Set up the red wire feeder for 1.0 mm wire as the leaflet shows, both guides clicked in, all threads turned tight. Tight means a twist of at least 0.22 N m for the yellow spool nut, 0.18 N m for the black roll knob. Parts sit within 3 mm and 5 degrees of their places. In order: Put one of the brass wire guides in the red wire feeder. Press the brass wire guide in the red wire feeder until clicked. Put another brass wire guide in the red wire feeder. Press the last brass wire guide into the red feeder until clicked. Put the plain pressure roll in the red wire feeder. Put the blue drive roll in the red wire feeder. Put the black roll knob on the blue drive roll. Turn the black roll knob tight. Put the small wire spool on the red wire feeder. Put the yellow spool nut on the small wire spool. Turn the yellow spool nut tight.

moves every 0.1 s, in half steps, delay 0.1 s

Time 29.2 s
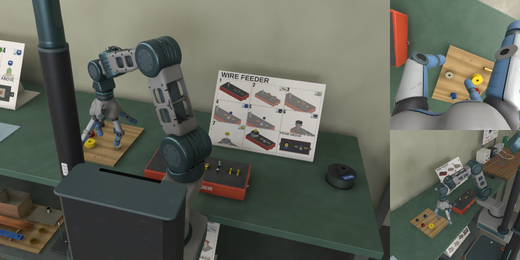C531 R424681527500600499420501559063t500461657i624500638m500544658r376500638e474588484

R397526528502462501500t500504499i499500501m500494498
R399526527502462501500t500502500i499500500m500496500e422548534
R413524524502468501500t500504499i499500501m500493498r501500500e431544529
R435518518501476503500t500499500i501500499m500501500r500500499
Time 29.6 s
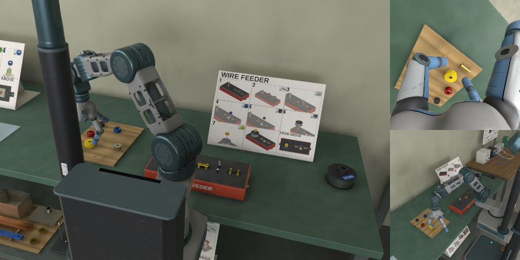C531 R403687533501600500407501536053t500464657i623500639m500536657r376500638e456597492

R459510512501484503500i501500499m500500501
R481504505t500498501m500502501r499500499
Rr501500501
R500500500r499500500
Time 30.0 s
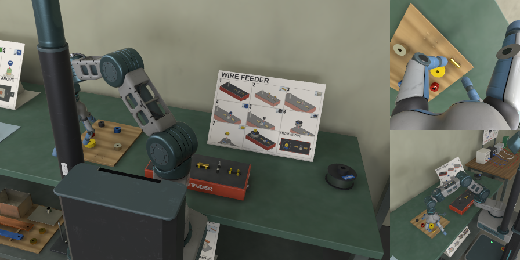C531 R398688535500600500404500529054t500463657i624500638m500537658r376500638e452600493

Rr500500501
Rr499500500
hold
hold
R499518502
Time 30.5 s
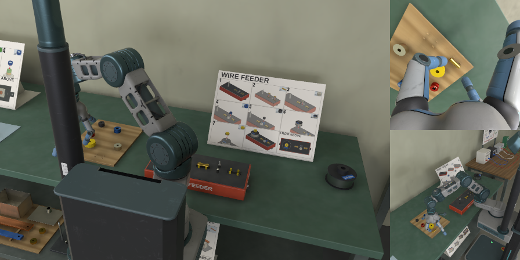C531 R398688534500600500404500529054t500463658i624500638m500537658r376500638e452599493

R499536502
R499544502
R500540500
R503532499
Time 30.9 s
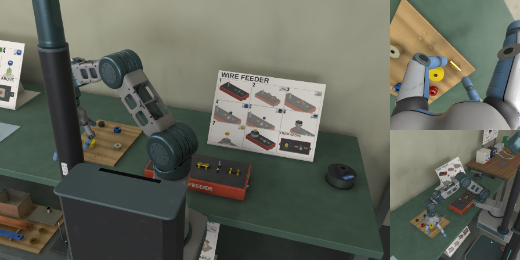C531 R397695535500600500404500529054t500463658i624500638m500537658r376500638e450602495

R502522501
R500510500
R500504500
hold
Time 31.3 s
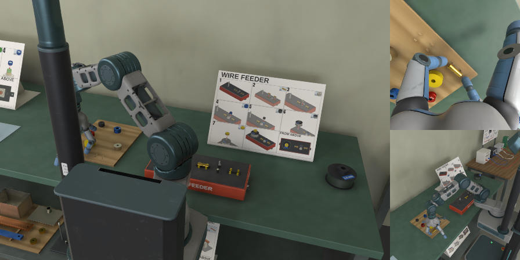C531 R397699535500600500404500529054t500463658i624500638m500537658r376500638e449603495

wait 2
R500502500t500506500m500494500
Rt500512500m500488500
Rt500512500m500488500
Rt500506500m500494500
